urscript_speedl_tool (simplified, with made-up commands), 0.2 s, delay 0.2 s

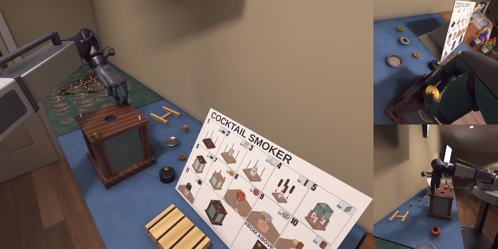R -260 378 731, 0 100 1, 79 0 -61, 20, tips 15 29 122, 24 64 123, 5 63 122, -8 28 65, -16 30 56. Base. Camera 1457, -1 56 83, 100 2 0

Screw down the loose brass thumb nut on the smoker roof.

speedl(in_tool([0.002, 0.002, 0.001, 0.01, 0.00, -1.46]), a=5)
rq_move(195)
set_thumb([-0.003, -0.023, 0.005])
set_index([0.002, 0.021, 0.003])
set_middle([0.000, 0.010, 0.003])
set_ring([0.001, 0.000, 0.004])
set_little([0.000, 0.000, 0.000])
set_base([0.000, 0.000, 0.00])
